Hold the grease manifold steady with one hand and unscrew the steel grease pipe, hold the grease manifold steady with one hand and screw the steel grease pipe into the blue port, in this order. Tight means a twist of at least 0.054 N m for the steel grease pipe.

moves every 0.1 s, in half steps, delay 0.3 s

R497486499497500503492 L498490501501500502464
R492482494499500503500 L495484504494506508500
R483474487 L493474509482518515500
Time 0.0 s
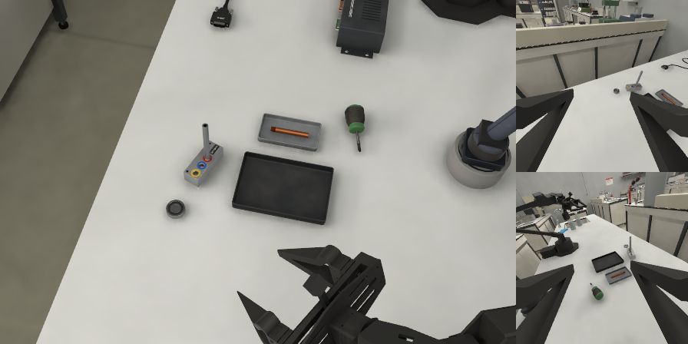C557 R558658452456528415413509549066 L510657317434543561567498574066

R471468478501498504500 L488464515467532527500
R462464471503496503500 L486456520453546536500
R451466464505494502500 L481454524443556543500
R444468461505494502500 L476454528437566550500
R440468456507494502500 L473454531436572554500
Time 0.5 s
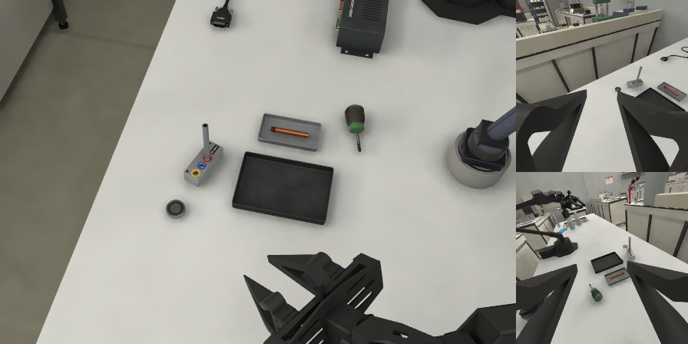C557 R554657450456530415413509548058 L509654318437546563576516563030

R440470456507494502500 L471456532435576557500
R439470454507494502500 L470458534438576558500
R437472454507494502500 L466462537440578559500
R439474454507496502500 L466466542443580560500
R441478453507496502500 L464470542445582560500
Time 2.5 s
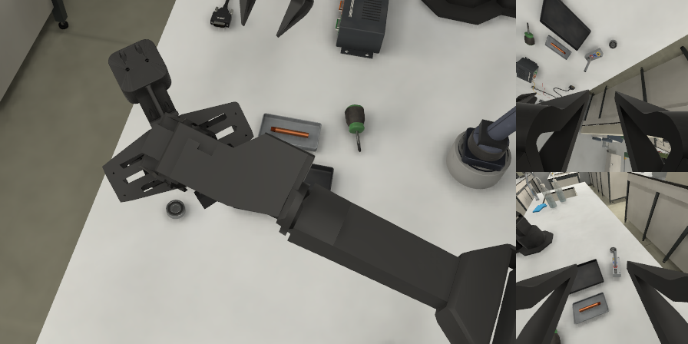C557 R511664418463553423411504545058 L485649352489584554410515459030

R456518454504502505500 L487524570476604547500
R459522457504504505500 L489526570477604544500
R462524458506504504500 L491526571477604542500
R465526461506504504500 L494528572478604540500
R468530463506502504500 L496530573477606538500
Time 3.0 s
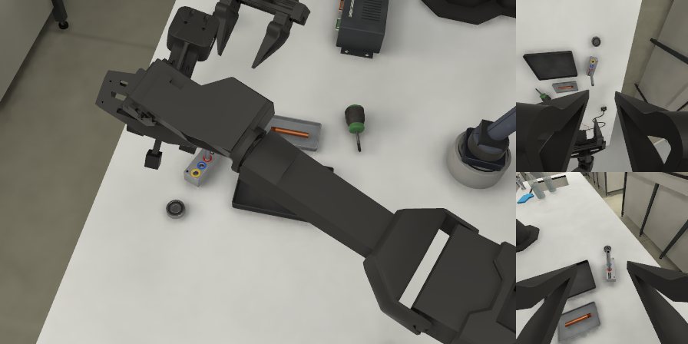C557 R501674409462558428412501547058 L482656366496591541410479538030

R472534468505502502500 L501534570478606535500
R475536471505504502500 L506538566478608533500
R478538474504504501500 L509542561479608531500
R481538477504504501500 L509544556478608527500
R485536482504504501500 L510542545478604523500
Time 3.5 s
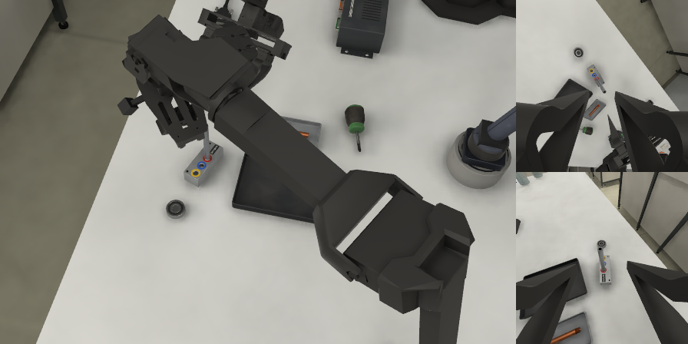C557 R495685404462563432413499549058 L481665378499596527460475588030

R488532485504504501500 L508538535479596518500
R490524489504502501500 L509532525479584514500
R492516490503502501500 L505526515482572510500
R495506491 L506522504486558507500
R495498491499502503500 L505518496486544503500
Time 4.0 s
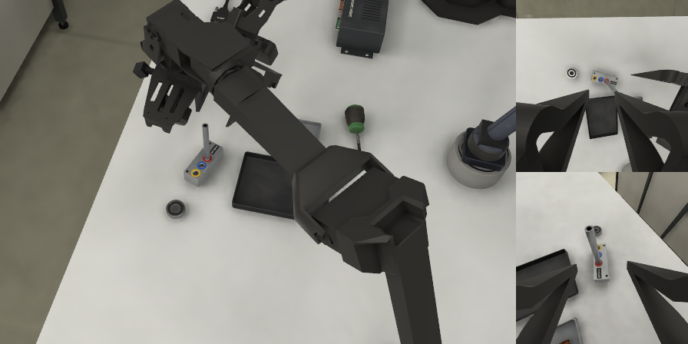C557 R493699402462569438414500552058 L483677386499599511535490593030

R495488491 L506512492490528501500
L504504494494516500500
R497474491498500505500
L505492502
R496470489496500506492
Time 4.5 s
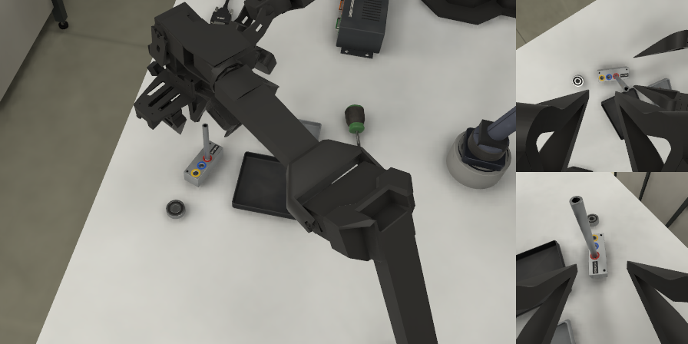C557 R492706403463571440415500552058 L484684386500600499565501576030

R497478484
R496490478494498506500
R496504472494496506500
R494514466
R494516466494496508500
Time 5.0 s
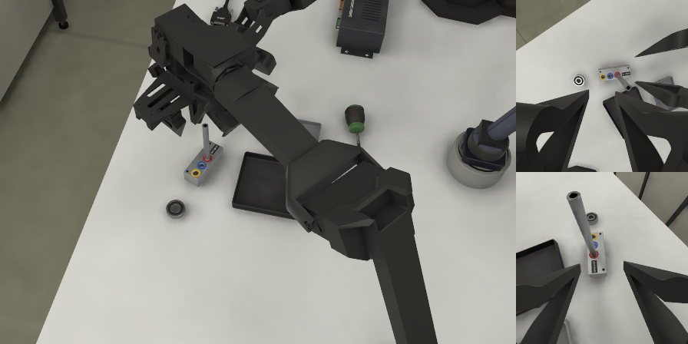C557 R492707403463571441415500553050 L484684386500600499565501576030

R492512467493496511500
R494504470
R493494475493496509500
R493484479
hold
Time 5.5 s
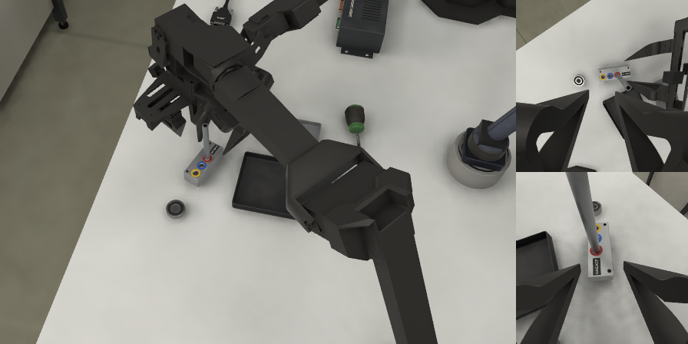C557 R492716399463570439414499551050 L484684386500600499565501576030

hold
hold
R493466487496500508494
R492466488
R489466487496500506460
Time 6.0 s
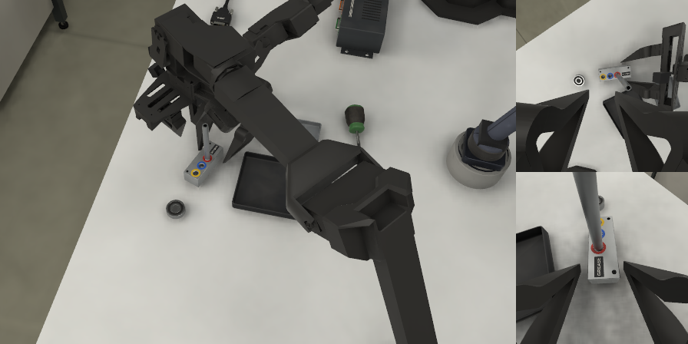C557 R492719398464570438413499550050 L484684386500600499565501576030

R489466487496502506460
R492466488496500506465
R492466490496500506500
hold
hold
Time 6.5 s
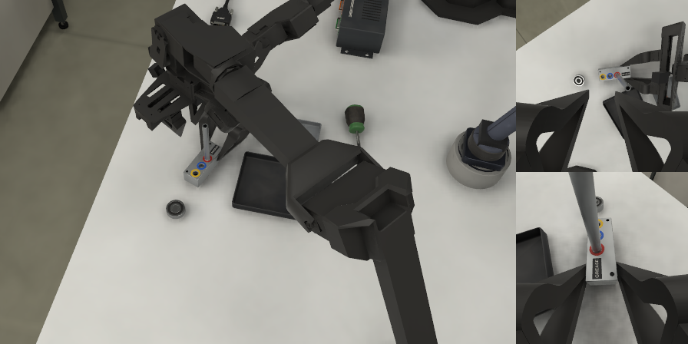C557 R492718397463570439413498550030 L484685386500600499565501576030

R493462492 L509488518503506503494
R492456494 L512488534504508505500
L518498551504512505500
L523508560506516504500
L524526551503516503500
L522540537501514502500
L514542523501510502500
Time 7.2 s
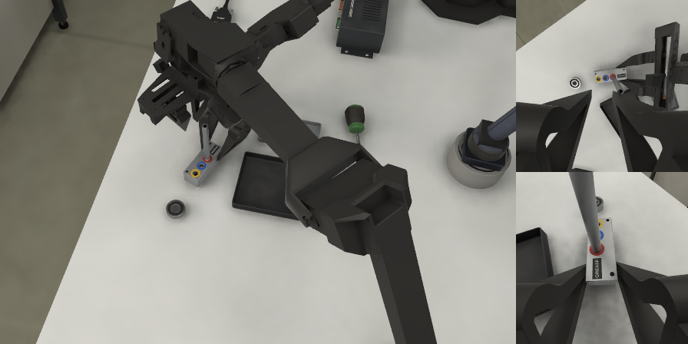C557 R492718397463570439413498550029 L486687391499600499568501573024

L510540509500508500500
L505530502
L503520501
L503510501
L501500504
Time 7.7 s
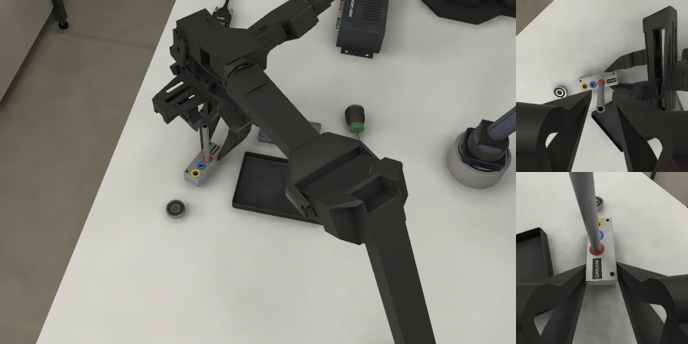C557 R492718397463570439413498550029 L489696395500600498573502568024

hold
hold
L498476501505500502500
L497466499508498504500
L495462498
hold
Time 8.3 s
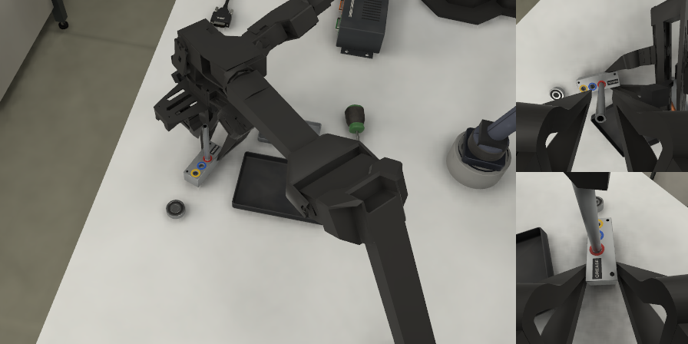C557 R492718397463570439413498550029 L489699394500600497573502568024

L494456500
R492456494494502506500
hold
hold
R492456494 L494458500508498506476
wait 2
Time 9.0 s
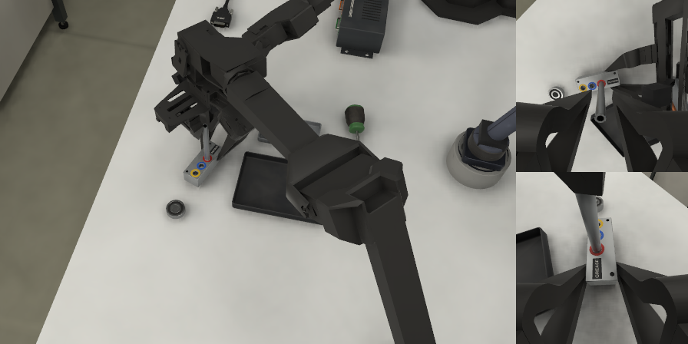C557 R492718397463570439414498550029 L489699394500600497573501568024

hold
L496460501508496504500
L494460500508488504500
L494462500508480504500
L494462500508470506500
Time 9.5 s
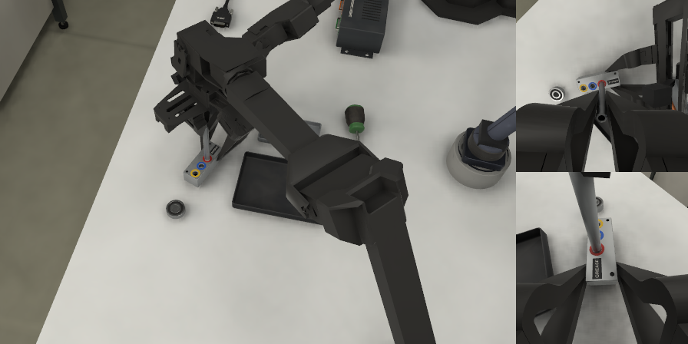C557 R492718397463570439414498550029 L489699394500600498573501569008

L492462501508466506500
L492462501508462506500
L492462501508458506500
L491462499508442506500
L493462498508426506500
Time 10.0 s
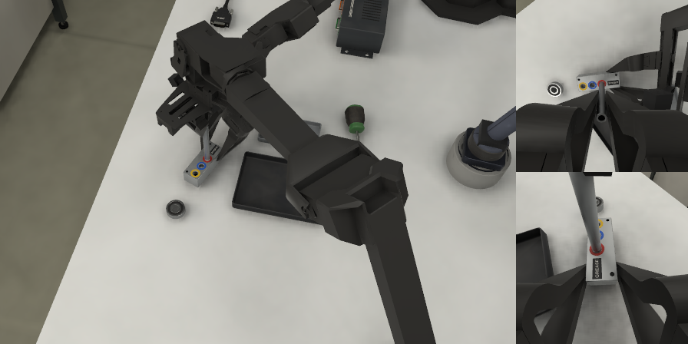C557 R492718397463570439414498550029 L489699394500600498563502577008

L492464496508400506500
L492464496508378506500
L494464496508364506500
L496464495508360506500
L499464496508360506500
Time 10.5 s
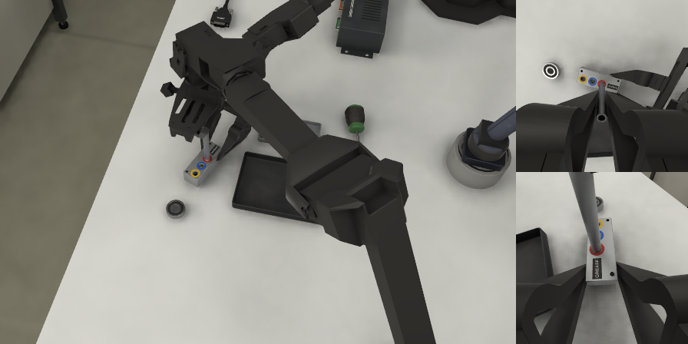C557 R492718397463570439414498550029 L489699393500600498514502599008

L499464496508358506500
L502464499508358506500
L504464501508360506500
L508464504508360506500
L508464506508360506500
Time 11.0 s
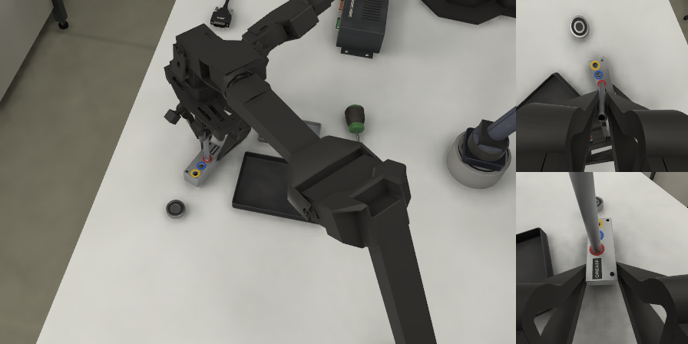C557 R492718397463570439414498550029 L489699392500600498423502564008

L509464507508360506500
L509464507508360506500
L507466513508360506500
L505468515508360506500
L504474518506360504500
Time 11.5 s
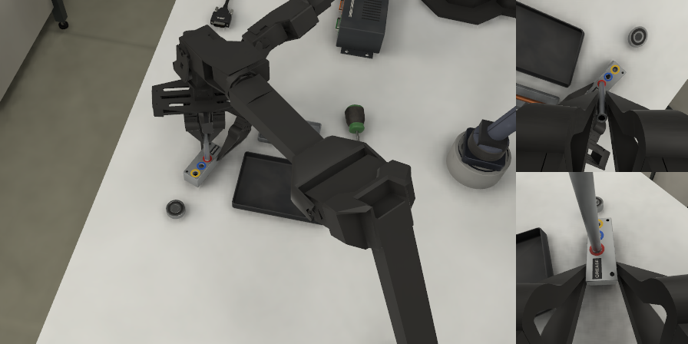C557 R492718397463570439414498550029 L490699392500600498403500476008

L503478516506360504500
L502480516505360502500
L500478517506360504500
L500478517506360504500
L497478516506360504500
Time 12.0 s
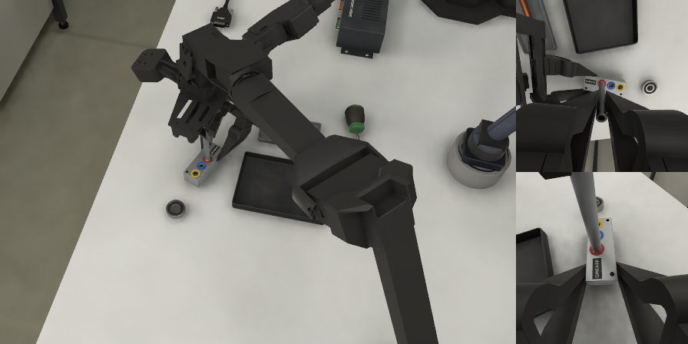C557 R492718397463570439414498550029 L491699393500600498482498402008

L495478515506360504500
L492478513506360504500
L489480510506358504500
L487480507506358504500
L485478505506358504500
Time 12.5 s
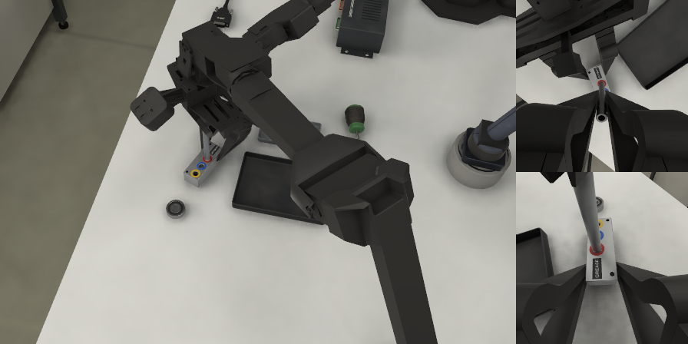C557 R492718397463570439414498550029 L491699394500600498575498434008

L487478505506366504500
L487478505505400502500
L489478504505442502512
L491478503505474502500
hold
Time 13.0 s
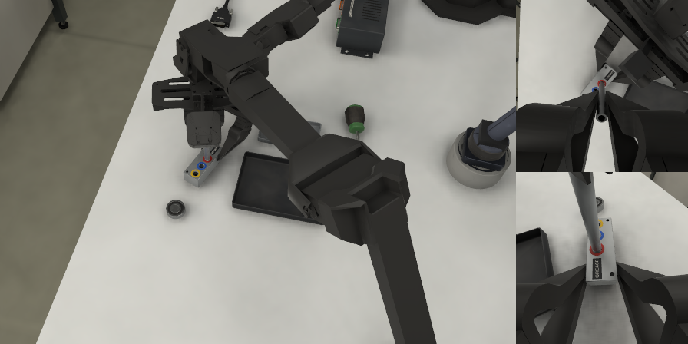C557 R492718397463570439414498550029 L490699394500600498596500529008

hold
L492480503505504502500
L495474498506546504500
L499468490506594504500
L499466490506628504500
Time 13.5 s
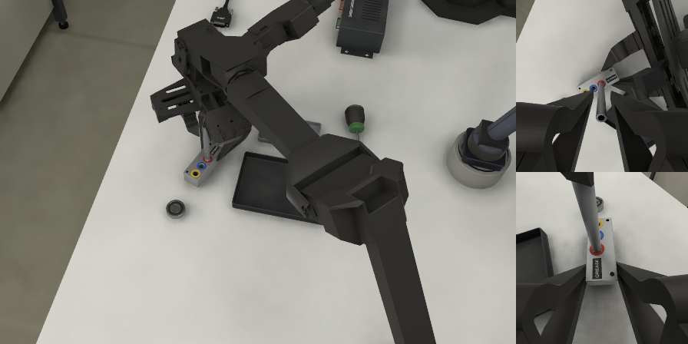C557 R492718397463570439414498550029 L489699394501600498590500544020

L497458492508640504500
L496460499508644504500
L494468502506644504500
L495468504506644504500
L495468504505644502500
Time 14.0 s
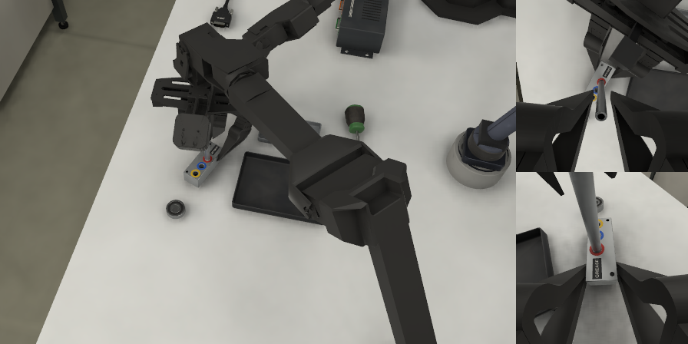C557 R492718397463570439414498550029 L490699393501600498598499481020

L497468503505646502500
L495468504505646502500
L495468504505644502500
L495468504505644502500
L495468504505644502500
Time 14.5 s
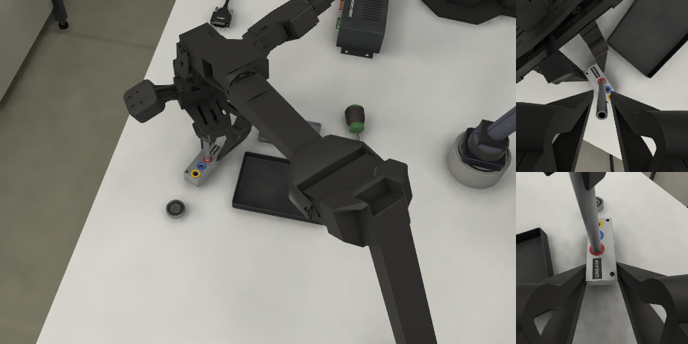C557 R492718397463570439414498550029 L490699393501600498531497405020

L494468506506644504500
L494468506508644504500
L494468506508644504500
L496468506507646502500
L496468506505644502500
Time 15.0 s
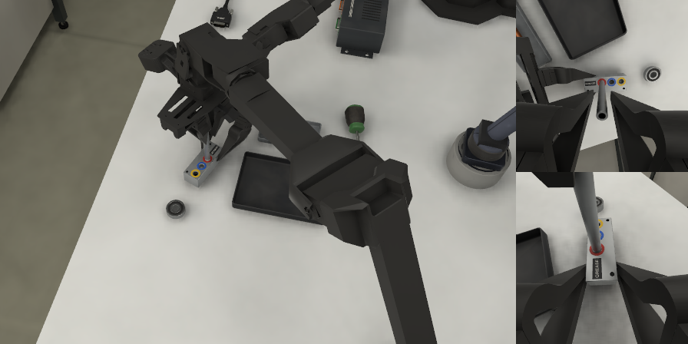C557 R492718397463570439414498550029 L490699393501600497425499434020

L495468504505644502500
L496468506505644502500
L494468506505646502500
L494468506506646504500
L494470506508646504500
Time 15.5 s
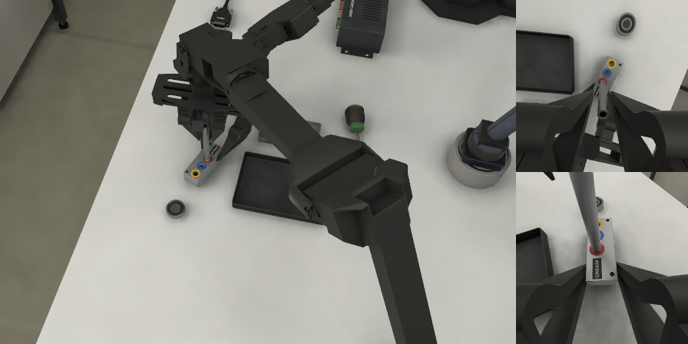C557 R492718397463570439414498550029 L490699393501600497403501524020

L496472506507644502500
L498470505505644502500
L497470503505644502500
L497470503505644502500
L497470503505638502500
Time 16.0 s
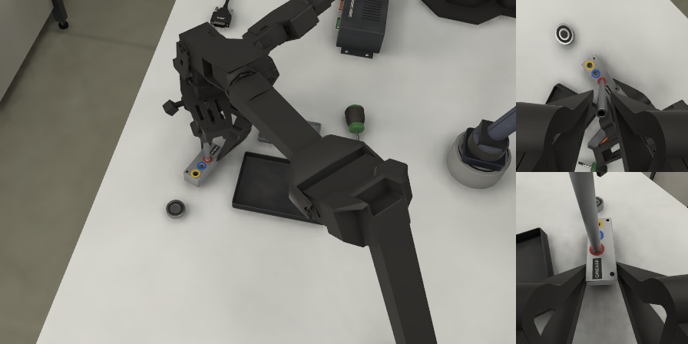C557 R492718397463570439414498550029 L490699393500600498475502597020

L497470503505598502500
hold
L497470503506518504500
hold
L497470503506502504480
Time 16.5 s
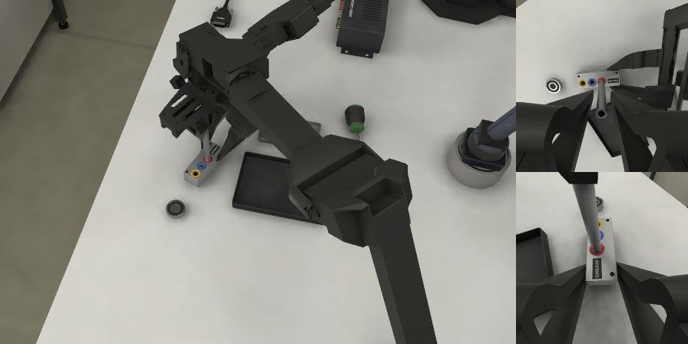C557 R492718397463570439414498550029 L490699393500600498567501574020

hold
hold
hold
L497470503506494504500
L497468503506454504500
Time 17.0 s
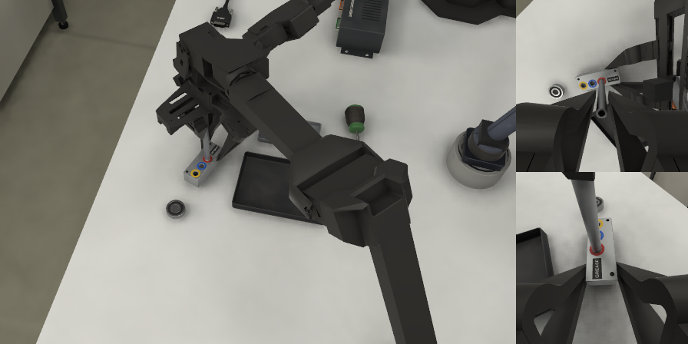C557 R492718397463570439414498550029 L490699393500600498572501569010

L497468503506406506500
L497468503506372506500
L497468503506358506500
L497468503506356506500
L497468503506356506500
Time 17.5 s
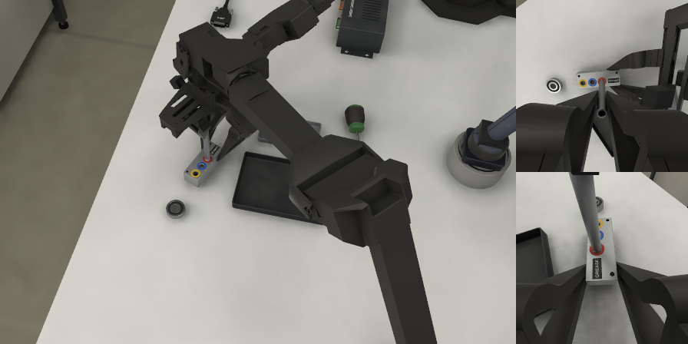C557 R492718397463570439414498550029 L490699393500600498547502588009

L497468503506356506500
L497468503506356506500
L497468503506356506500
L497468503506356506500
L497466503506356506500
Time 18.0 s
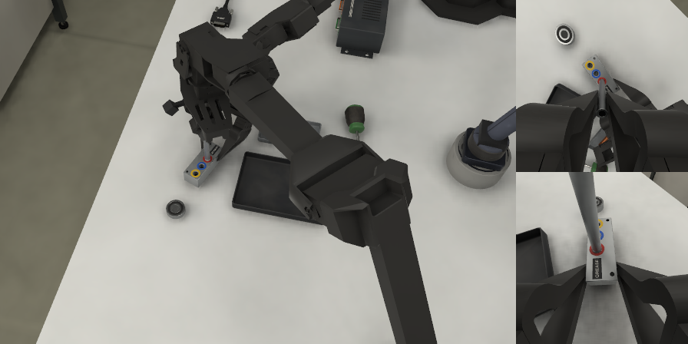C557 R492718397463570439414498550029 L490699393500600498455502589009

L497466503506356506500
L497466503506356506500
L497466503506356506500
L497466503508356506500
L497466503508356506500
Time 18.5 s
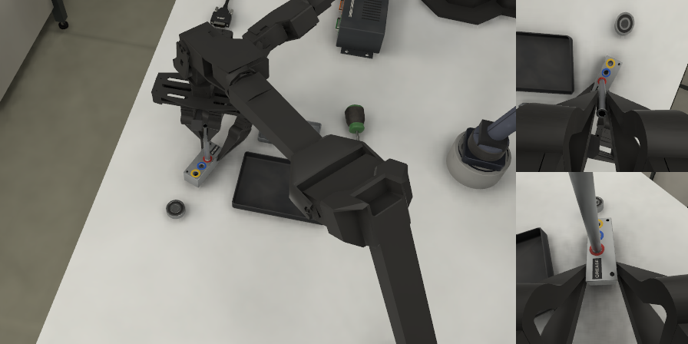C557 R492718397463570439414498550029 L490699393500600498400500494009

L497466503508356506500
L497466503508356506500
L497466503508354506500
L497466503506354506500
L497466503506354506500
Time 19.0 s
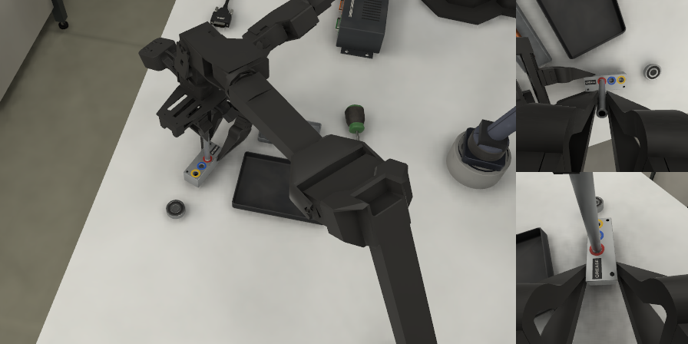C557 R492718397463570439414498550029 L490699393500600498447498415009

L497466503506356506500
L497466503506356506500
L497466503508356506500
L497466503508356506500
L497466503508356506500
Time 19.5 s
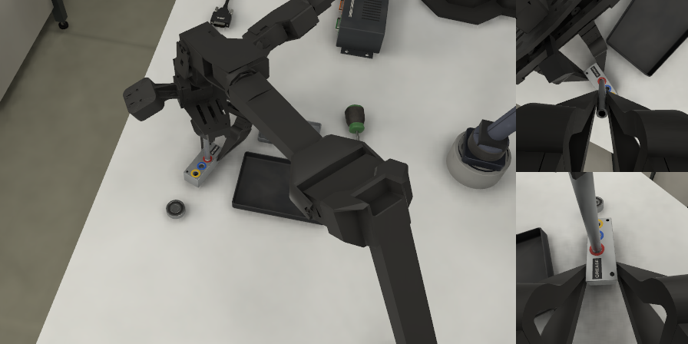C557 R492718397463570439414498550029 L490699393500600498558498418009

L497464503506356506500
L497464503506364506500
L497464503506400504500
L497466503506442504511
hold
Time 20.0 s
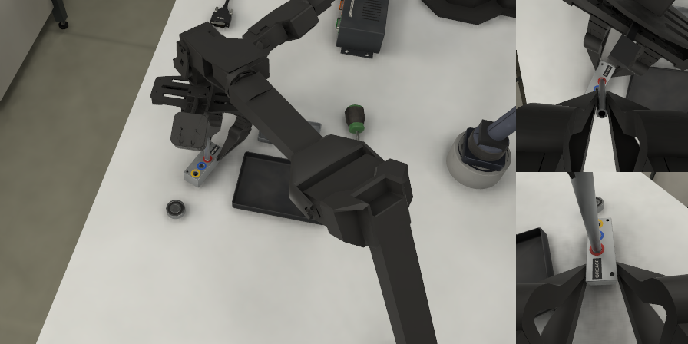C557 R492718397463570439414498550029 L490699393500600498599500510009

L494466506508490506500
L494466506
L494466506508504506500
L495466504508546504500
L495466504506594504500
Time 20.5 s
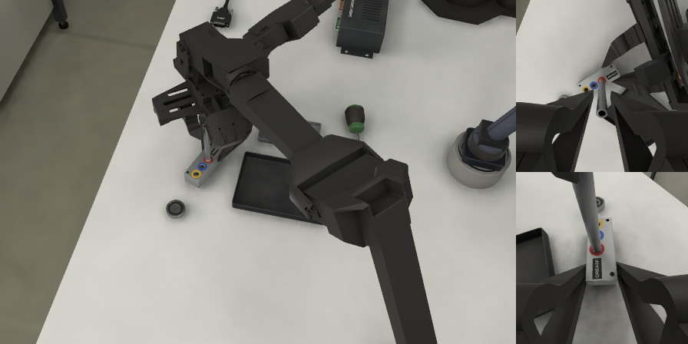C557 R492718397463570439413498550029 L490699393501600497590501543020

L495466504505630502500
L495466504505642502500
L495466504505644502500
L496466506508644504500
L494466506508644504500
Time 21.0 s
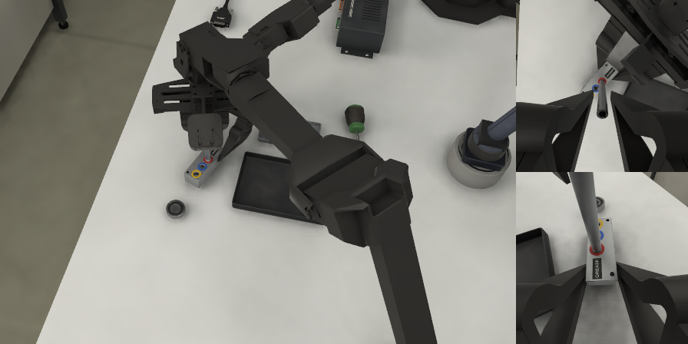C557 R492718397463570439413498550029 L490699393501600497600499492020

L494466506508644504500
L495466504505644502500
L495466504505644502500
L495468504505644502500
L493468505508644504500
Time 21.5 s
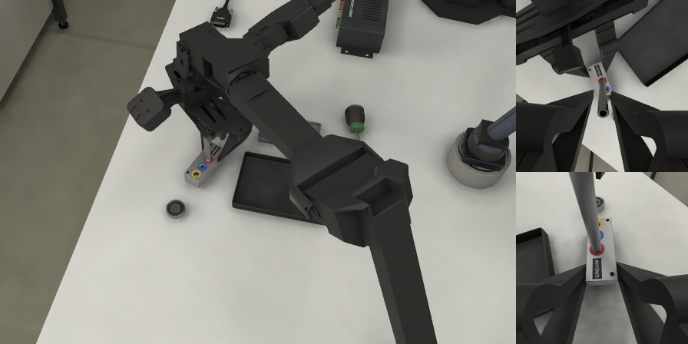C557 R492718397463570439413498550029 L490699393500600498550498414020

L494468506508644504500
L495468504506644504500
L495468504505644502500
L497468503505644502500
L497468503505644502500
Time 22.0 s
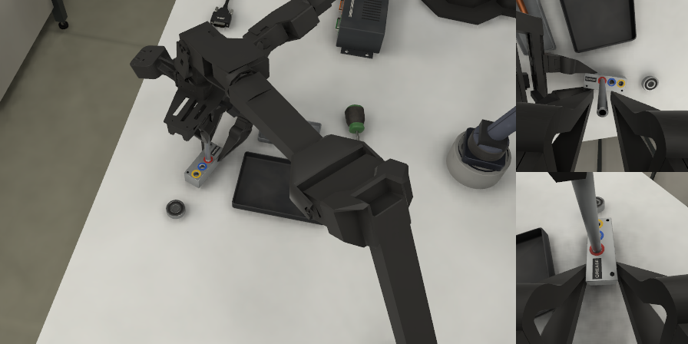C557 R492718397463570439413498550029 L490699393500600498449498414020

L495468504505644502500
L495470504505644502500
L495470504505644502500
L495470504505644502500
L495470504505646502500
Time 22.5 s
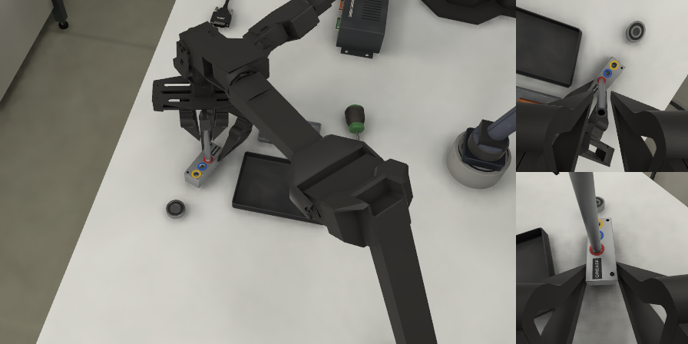C557 R492718397463570439413498550029 L490699393500600498400500503020

L495470504505646502500
L495470504505644502500
L495470504505644502500
L495470504505644502500
L495470504505644502500
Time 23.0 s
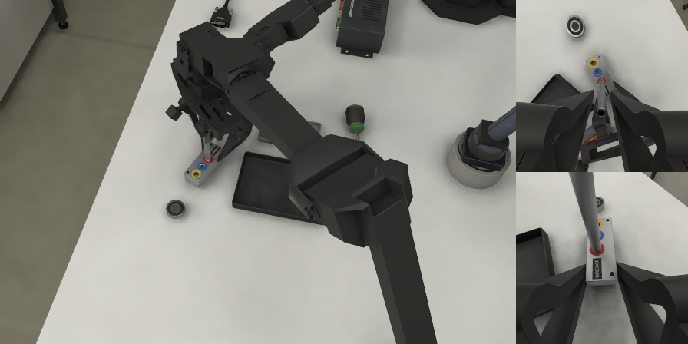C557 R492718397463570439413498550029 L490699393500600497455502589020

L495470504505636502500
L495470504506598504500
hold
hold
hold
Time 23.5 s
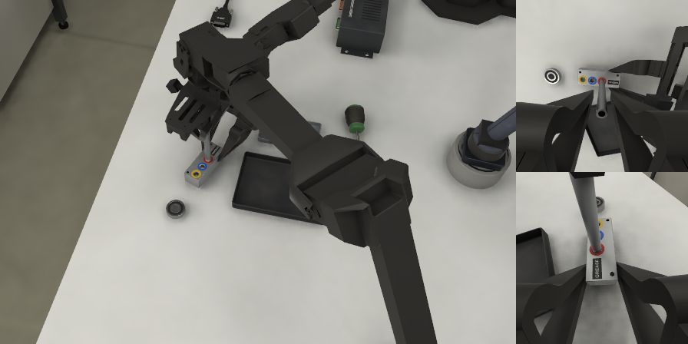C557 R492718397463570439413498550029 L490699393500600497562502578020

L497470503506502504480
hold
hold
hold
L497470503506494504500
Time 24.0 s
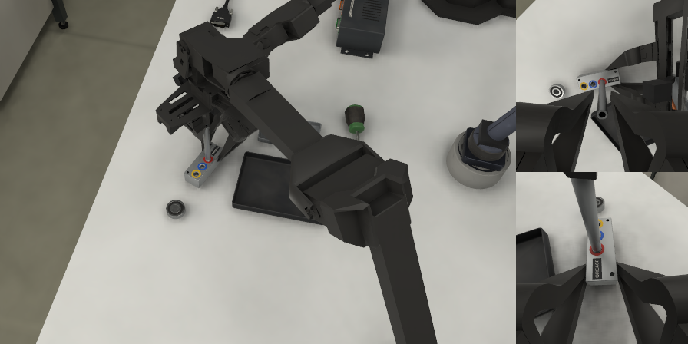C557 R492718397463570439413498550029 L490699393500600498572502569015

L498470501506454504500
L498470501506406504500
L500468500508370504500
L500468500508358504500
L501468502508356504500
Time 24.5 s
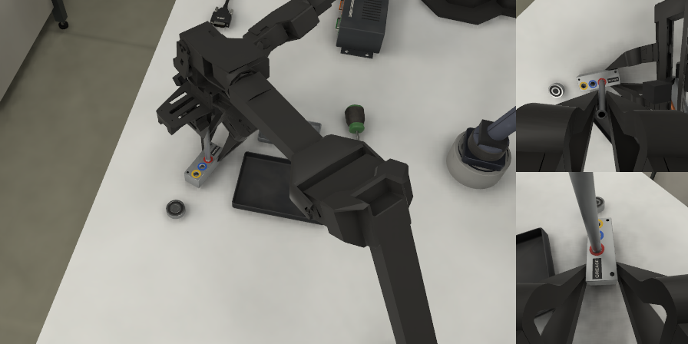C557 R492718397463570439413498550029 L490699393500600498568502573009

L501468502506356504500
L501468504506356504500
L499468504506356506500
L499468504508356506500
L500468506508356506500
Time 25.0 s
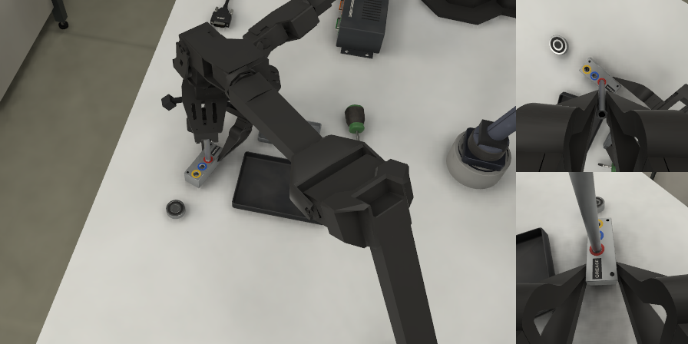C557 R492718397463570439413498550029 L490699393500600498475502597009

L500468506508356506500
L500468506508356506500
L498468505508356506500
L498468505506356506500
L498468505506356506500
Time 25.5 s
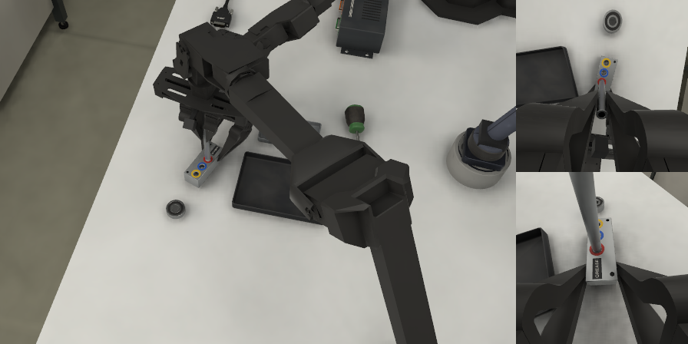C557 R492718397463570439414498550029 L490699393500600498401501515009

L498468505506356506500
L498468505506356506500
L498468505506356506500
L495468504506356506500
L495468504506356506500
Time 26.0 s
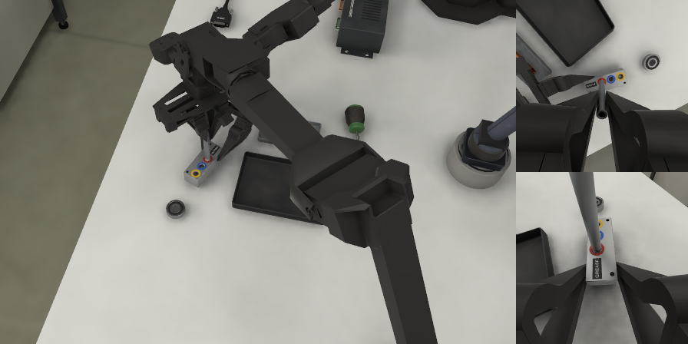C557 R492718397463570439414498550029 L490699393500600498439498421009

L495468504506356506500
L494468502506356506500
L494468502506356506500
L494468502506356506500
L494468502506354506500
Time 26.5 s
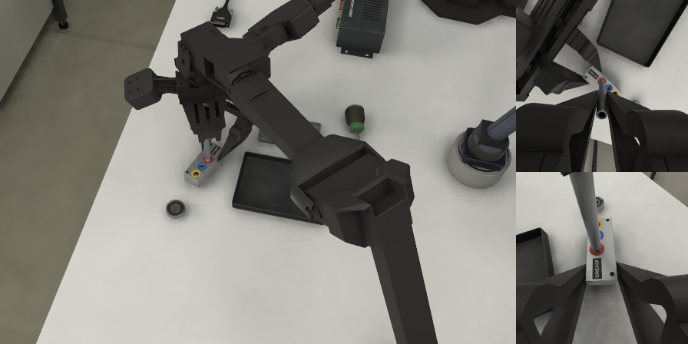C557 R492718397463570439413498550029 L490699393500600498529498404009

L492466503506354506500
L492466503506356506500
L494466502508362506500
L494466502508398506500
L494468502508440506511
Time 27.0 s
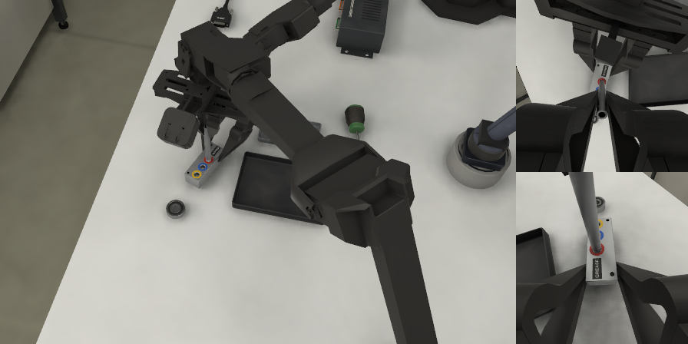C557 R492718397463570439413498550029 L490699393500600498598499479009

hold
hold
L496464501506496504500
L496464501506506504500
L496464501506546504500
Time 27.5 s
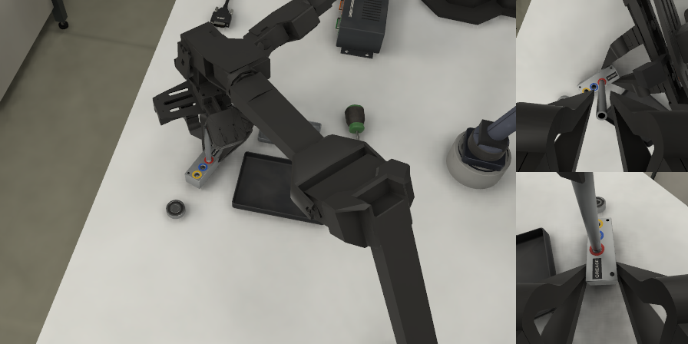C557 R492718397463570439413498550029 L490699393500600498590501543020

L495464504506594504500
L495464504505628502500
L495464504505642502500
L495464504507644502500
L494464506508644504500
